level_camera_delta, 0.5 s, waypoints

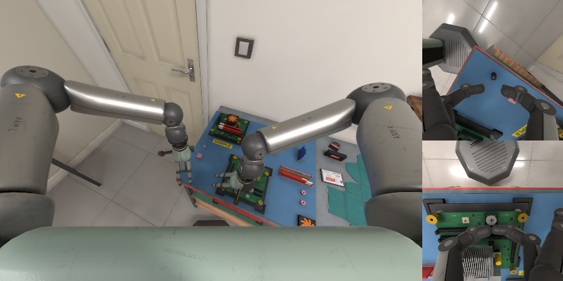R 115 633 189, -3 100 0, -94 -3 33, 0, tips 0 -10 130, 23 102 129, 0 5 131, -23 103 129. L -125 623 310, 0 100 -4, -12 4 99, 25, tips 0 23 129, 23 -103 129, 0 -20 130, -23 -103 129. Base. Head 0 54. Camera 690, 0 81 58, 100 0 0

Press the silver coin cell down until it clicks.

R500514497500487500500t500502499i500495504m500497498r500494506 L500500500500500500500t500500500i500501500m500500500r500500500 B500500500
